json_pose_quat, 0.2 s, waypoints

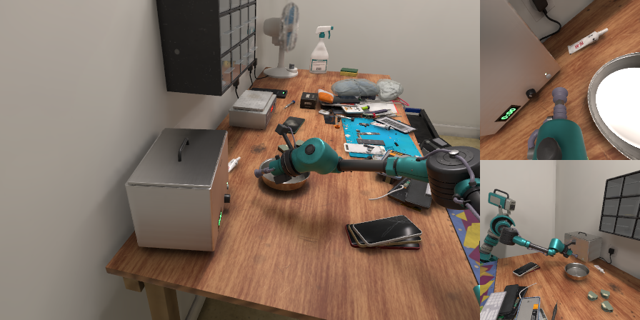R 513 -638 73, 83 -18 -53, -34 -91 -22, 40. Camera 356 98 554, 23 -83 -50, -96 -27 0
{"arm": {"position": [0.513, -0.638, 0.073], "rotation": [0.013, -0.850, 0.207, -0.484], "gripper": 0.040}}

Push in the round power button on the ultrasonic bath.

{"done": true}
